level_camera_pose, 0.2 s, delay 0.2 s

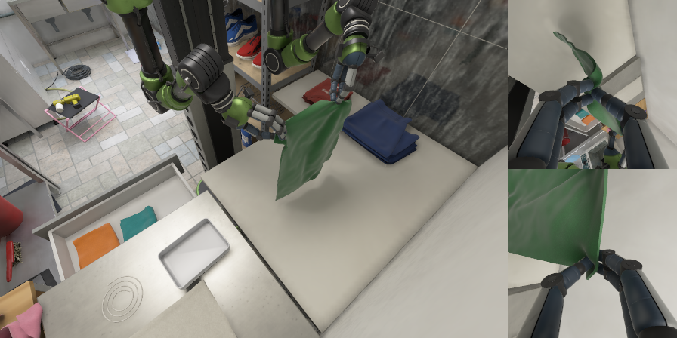R 53 441 412, 89 36 -29, 35 -93 -11, 0, tips 0 -6 146, 12 5 147, -12 6 148. L 227 437 542, -14 91 -39, 2 -39 -92, 0, tips 0 7 145, 12 -7 146, -12 -5 146. Base. Camera 1710, -2 82 57, 100 2 0
R513610353589536471535407489000t500500500i500500500m500500500 L557609386486591461502461408000t500500500i500500500m500500500 B500500500

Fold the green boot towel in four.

R511622356586543472541410487000t500528483i500479488m500477488 L555621389484592464503464407000t500476486i500519491m500518490
